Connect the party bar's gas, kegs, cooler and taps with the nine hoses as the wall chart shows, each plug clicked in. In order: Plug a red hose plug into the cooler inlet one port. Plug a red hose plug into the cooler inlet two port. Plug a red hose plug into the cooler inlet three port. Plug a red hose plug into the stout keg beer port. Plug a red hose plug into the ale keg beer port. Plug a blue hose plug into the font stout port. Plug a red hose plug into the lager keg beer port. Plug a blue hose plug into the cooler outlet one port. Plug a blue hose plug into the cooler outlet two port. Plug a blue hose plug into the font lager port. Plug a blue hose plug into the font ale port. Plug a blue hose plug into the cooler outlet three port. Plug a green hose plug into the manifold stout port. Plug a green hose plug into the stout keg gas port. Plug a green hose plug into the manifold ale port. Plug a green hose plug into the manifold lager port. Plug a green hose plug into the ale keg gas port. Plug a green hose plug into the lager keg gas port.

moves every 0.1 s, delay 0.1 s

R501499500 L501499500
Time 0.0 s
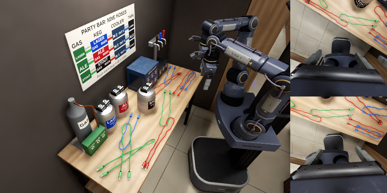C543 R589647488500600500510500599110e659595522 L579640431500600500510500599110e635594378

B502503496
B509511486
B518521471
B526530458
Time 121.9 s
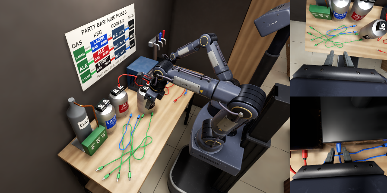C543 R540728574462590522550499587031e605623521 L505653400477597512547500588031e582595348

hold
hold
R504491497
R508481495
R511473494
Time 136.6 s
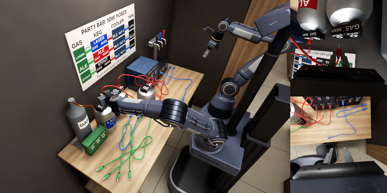C543 R605650518477597513551500586031e684605469 L437672441450542576416500446014e527618357

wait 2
L501500500
L501503500500500499500
L501505500
L501505500
L501505500
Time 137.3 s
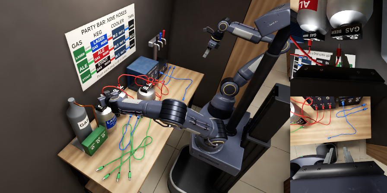C543 R605650518478597513551500586031e684605469 L437674441451542576416500446014e526618357

L501505500
L501505499
L501504499
L501504500
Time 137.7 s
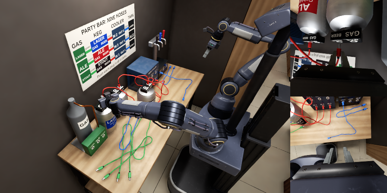C543 R605650518477597513551500586031e684605469 L437677441451542576416500446014e525620356

L501504500
L501505500
L501505499
L501505499
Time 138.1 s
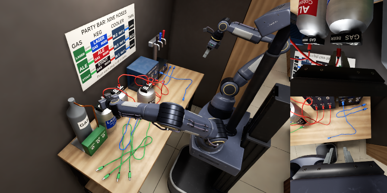C543 R605650518477597513551500586031e684605469 L437679441451542576416500446014e524621355

L501506500
L501507500499500499500
L501507500
L501507500
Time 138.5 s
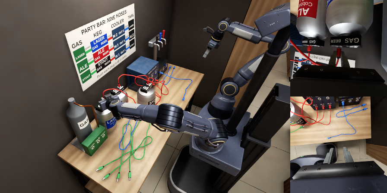C543 R605650518477597513551500586031e684605469 L437681441451542576416500446014e523622355

L501509500
L500511500
L500513500
L500511501
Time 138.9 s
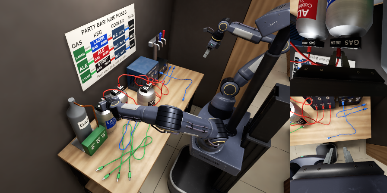C543 R605650518477596513551500586031e684605469 L437682441451541576416500446014e522624354

L500510501
hold
hold
L500505501
L500500501
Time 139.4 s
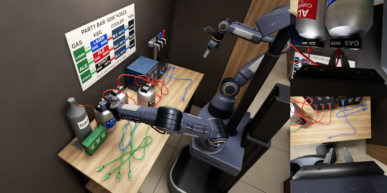C543 R605650518477596513551500586031e684605469 L437682441451541576416500446014e522624354

L500498501
L500496501
hold
hold
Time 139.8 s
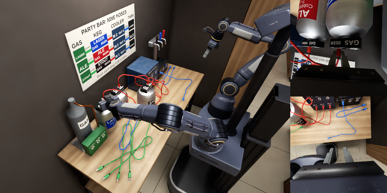C543 R605650518478597513551500586031e684605469 L437682441451544576416501446014e523622356

L501499500500500500500
hold
hold
hold
L501499500500500500517
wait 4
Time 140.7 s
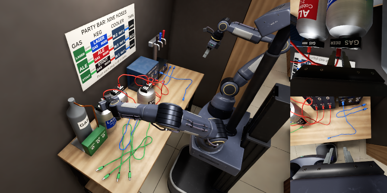C543 R605650518478597513551500586031e684605469 L437682441451544576416501446026e523622356

hold
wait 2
L506493492501500501500
L511487484
L515484477
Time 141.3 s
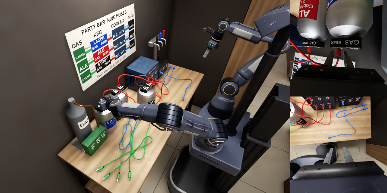C543 R605650518478597513551500586031e684605469 L438681440451543576416501446031e524622355

L517485477499501500500
L517490481497506499500
L517495489496512498500
L519498491494515497500
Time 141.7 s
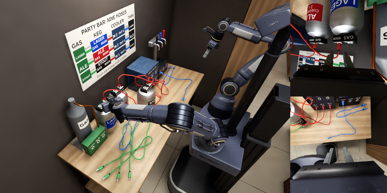C543 R605650518477597513551500586031e684605469 L445675431456545578413500450031e532615350

L522501491492517497500
L522502492491517498500
L520504492491517499500
L520505492491517501500
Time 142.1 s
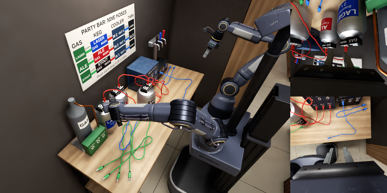C543 R605650518478597513551500586031e684605469 L453676428474554580405499470031e533613352

L518507492491517501500
L516507491491517502500
L514509492492517503500
L513509492493517504500
